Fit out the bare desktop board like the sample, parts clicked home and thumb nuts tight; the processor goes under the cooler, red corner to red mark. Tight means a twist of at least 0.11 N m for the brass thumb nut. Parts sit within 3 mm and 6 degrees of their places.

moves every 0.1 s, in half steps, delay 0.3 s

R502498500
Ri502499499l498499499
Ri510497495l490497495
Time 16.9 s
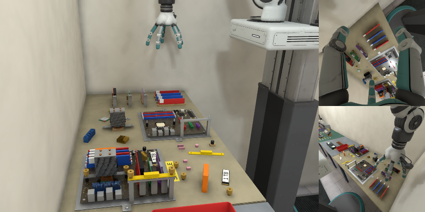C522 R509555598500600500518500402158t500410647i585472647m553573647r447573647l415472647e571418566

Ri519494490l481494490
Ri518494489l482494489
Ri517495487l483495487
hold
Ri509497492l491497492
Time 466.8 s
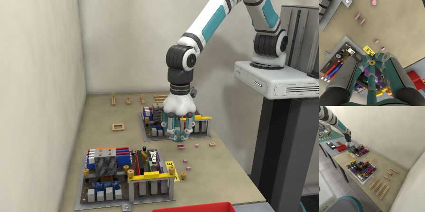C522 R517599452500600499521499402011t500487647i513496646m508511647r491511646l487496647e578481514

R524494615502414500500
R524504609502426500500
R522510595500442500500
R515518569500462500500
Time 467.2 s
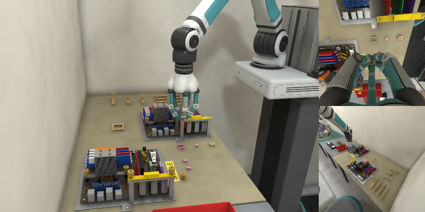C522 R522594475500600499577499436011t500487647i513496646m508511647r491511646l487496647e585470528

R508526540502478500500
R505522516
hold
hold
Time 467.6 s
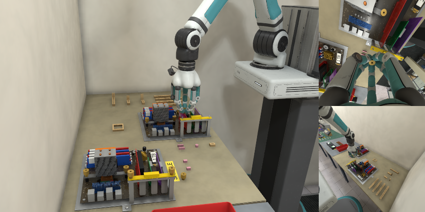C522 R525598490500600499593499464011t500487647i513496646m508511647r491511646l487496647e587467534

hold
Ri487503492m490489492r509490492l515505491
R500498502
hold
hold
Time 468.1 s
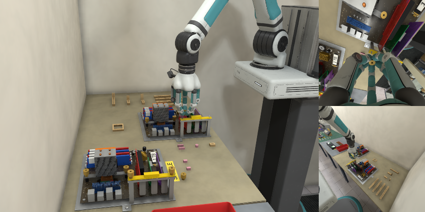C522 R525599491500600500593500464011t500488647i513496646m508512647r492511646l487496647e587467533

hold
R500498504
R496500508
R494500510
R494498510
R496498508
R498500508
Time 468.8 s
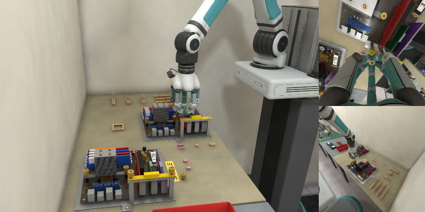C522 R525599492500600500593500464011t500488647i513496646m508512647r492511646l487496647e586467534

R498500506500498502500
hold
R500500502
R502504502
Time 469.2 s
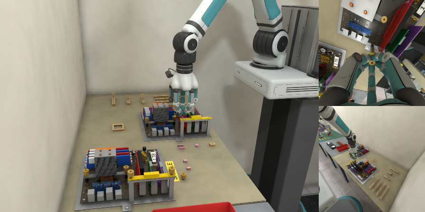C522 R523600493500600500593500464011t500488647i513496646m508512647r492511646l487496647e586467534

R502508504
R502508504
R500508502
R500508502
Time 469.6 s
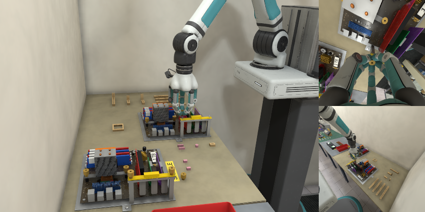C522 R523601493500600500594500465011t500488647i513496646m508512647r492511646l487496647e585468534

R500506502
hold
hold
R500498502500546500500
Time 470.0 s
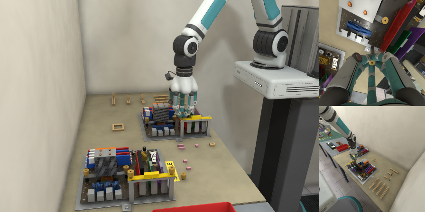C522 R523603493500600500594500465011t500488647i513496646m508512647r491511646l487496647e584468533

R500498502500590500500t500510494i486504492m490487491r511488491l516505490
R500498502498604500500
R500498502498606500500l516504490
R500498502500606500500r509488491
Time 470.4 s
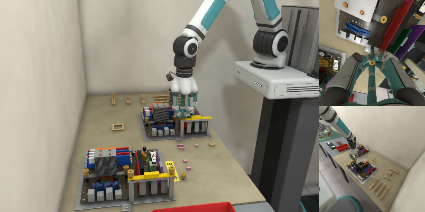C522 R523603493500600500583500444011t500488647i513496646m508512647r492511646l487497647e584468533

R500498502500606500500i485504491m488488490
R500498502500606500500
R498498502500606500500
R498498502500608500500
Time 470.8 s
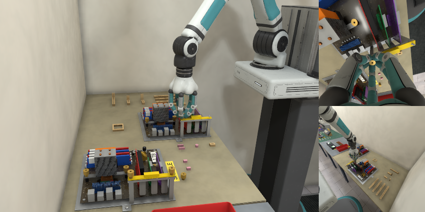C522 R523603493500600500518500402011t500488647i514496646m509511647r493511646l488496647e584468533

R498498502500608500500
R498498500500606500500
R498498500498606500500
R498498502498606502500
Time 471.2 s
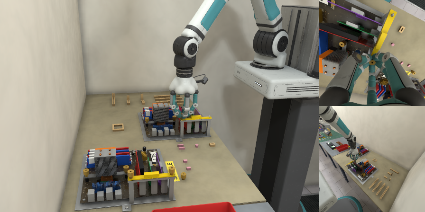C522 R524603493500600500441500419011t500487647i514495646m509511647r493511646l488496647e584468533

R498496502500606502500i486506491r509490493
R498496502500606500500
R498498502500606500500
R498498502500606500500
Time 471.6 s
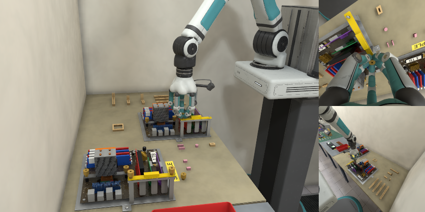C522 R524603493500600500401500486011t500487647i513495646m509511646r492511646l488496647e584468533

R498496502498606500500
R496496502498606502500
R496498502500606502500
R498496502500608500500t500512493i486504491m489489492r509489492
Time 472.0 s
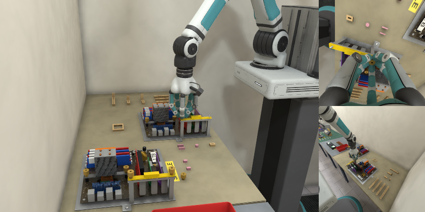C522 R524603493501600500421500561011t500487647i513496646m508511646r492511646l487496647e584468533

R498496502500608500500
R498498504500606500500
R498496504500606500500
R498496504500604502500
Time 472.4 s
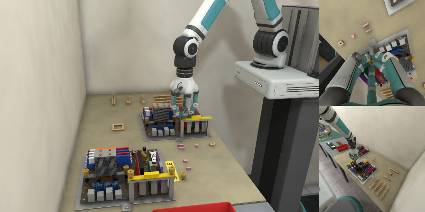C522 R524603493500600500490500600011t500487647i513496646m508511647r492511646l487496647e584468533

R498498504500570502500
R498496502500528500500
R498496502500506500500
hold
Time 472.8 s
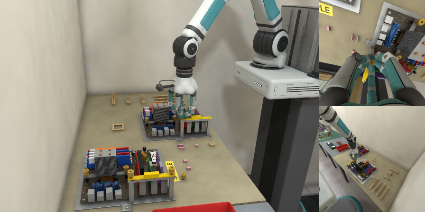C522 R524603493500600500561500579011t500487647i513496646m507511647r491511646l487496647e584468533

R502498502500500500500
hold
Rt500511494i486503492m490488491r511489491
hold
Ri487503493r510489491l516505491
R500498504t500505497i494502496m495494496r505495496l508502496
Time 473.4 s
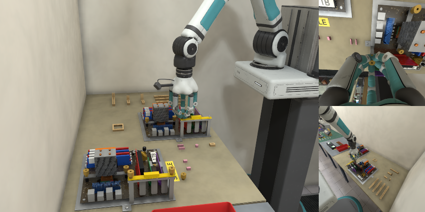C522 R524603493501600500566500575011t500487647i513496646m508512647r491511646l487496647e584469533

R498496504t500500499i500501500m499500500r500500501l499500500
R498496504500500502500t500499500i501500500m500501500r500501500
Rm500501500
Rt500499500i501499500m501500500r500500499l500500499
Ri502499499m501501499r500501499l500499499
Rt500495500i504498500m503503499r498504499l497498499
Rl497498499
Rr499504500
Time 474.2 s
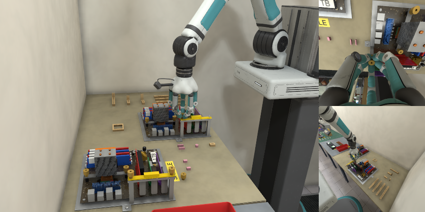C522 R523603493500600500566500575015t500485647i514495646m508513647r489513647l484495647e584468533

Rr500501501l499500500
hold
Rr501499500
R502498502498472500500
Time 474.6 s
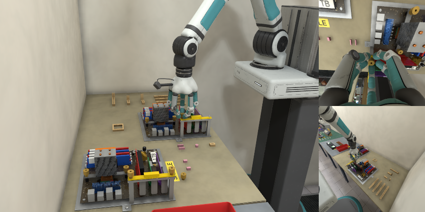C522 R523603493500600500566500575024t500481647i518494646m511516646r488517647l481494646e584468533

R502498502498428500500
R502498502500404500500
R502498502500398500500
R500498502500396500500
R500498502500394502500
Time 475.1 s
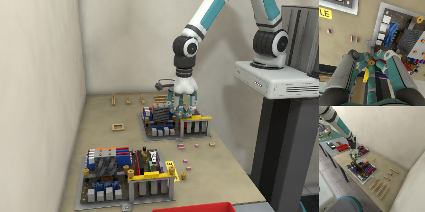C522 R523603493500600499536500593023t500481647i518494646m511516646r488516647l481494647e584468533

R502500502500394502500
R502498502500396500500
R502498502500396500500
R502498504500396500500
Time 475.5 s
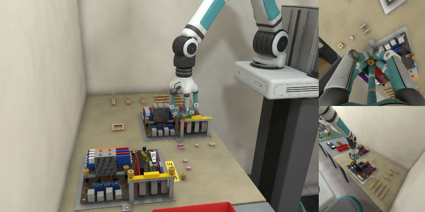C522 R523603493500600500458500591023t500481647i518494646m511516646r488516647l481494647e584468533

R502498504500396500500
R500498502500396500500
R500498502500396500500
R502498502500396500500
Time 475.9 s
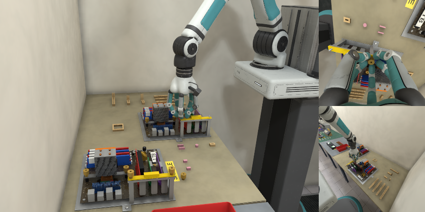C522 R523603493500600500406500533023t500481647i518494646m511516646r488516647l481494647e584468533

R502498502500396500500
R502498502500396502500
R500498502500396502500
R502498502500394500500
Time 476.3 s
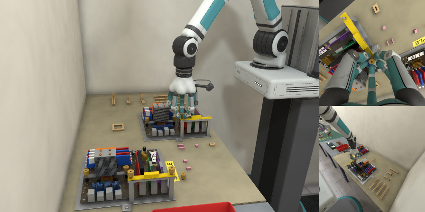C522 R523603493500600500410500455023t500481647i518494646m511516646r488516647l481494647e584468533

R502498502500394500500
R502498502500396500500
R500498502500396500500
R500498502500396502500
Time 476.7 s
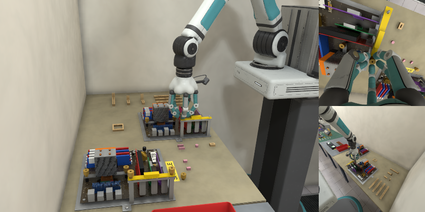C522 R523603493500600500470500405023t500481647i518494646m511516646r488516647l481494647e584468533

R502498502500396502500
R502498502500396500500
R502498502500396500500
R502498504500396500500
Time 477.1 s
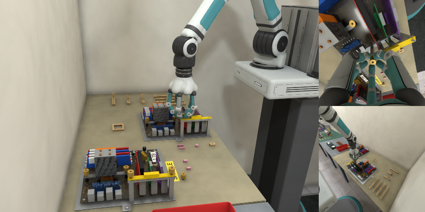C522 R523603493500600500548500412023t500481647i518494646m511516646r488516647l481494647e584468533

R502498504500396502500
R500498502500396502500
R502498502500402500500t500502500i499501500m500499500r501499500l501501500
R502498502500440500500t500505500i496502500m498496500r503496500l505502500
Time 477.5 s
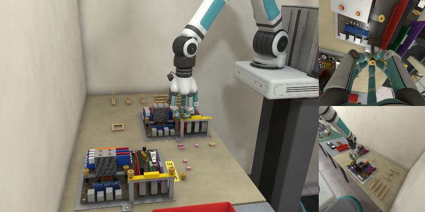C522 R523603493500600500596500473023t500481647i518494646m511516646r488516647l481494647e584468533

R502498502500480500500t500505500
Rt500506500i496501500m497496500r503496500l505501500
R500498502t500506500i496501500m497496500r500500499l505501500
Rt500501500i496501500m498498500r500500499l501500500
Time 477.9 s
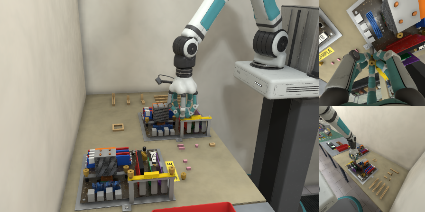C522 R523603493500600500596500529018t500484647i516495646m510514647r490514647l483495647e584468533

Rt500500499i495501500m500500499
Rt500504498i498501499m497496498r502497499l505501498
Rt500509496i493502495m494491495r506492495l511503494
Rt500512494i488504492m491486492r509487492l516505491
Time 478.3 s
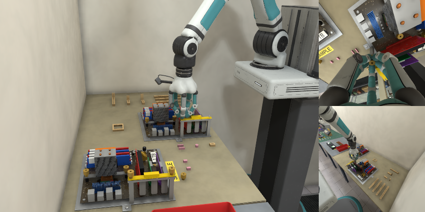C522 R523603493500600500596500529015t500487648i513496647m509513648r490514647l485496648e584468533

Rt500513493i486504491m490485490r510486491l518505490
hold
R502498502500506500500l517504490
R502498502500544500500
R502498502500584500500
R502498502500600500500i487506491
